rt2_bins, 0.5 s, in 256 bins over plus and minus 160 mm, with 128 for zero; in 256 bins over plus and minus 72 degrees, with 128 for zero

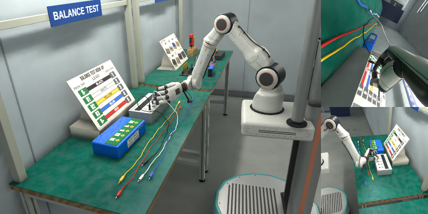R 707 -28 110, 97 11 -23, -9 99 8, 0, tips 22 53 155, 27 78 158, 9 64 89, -14 61 79, -32 60 72. Base. Camera 229 1411 756, 26 -87 -42, -96 -26 -5

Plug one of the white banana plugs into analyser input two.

0 129 129 129 128 128 128 255 128 124 130 127 133 130 128 128 128 128 128 128 128 128 128 128 128 128
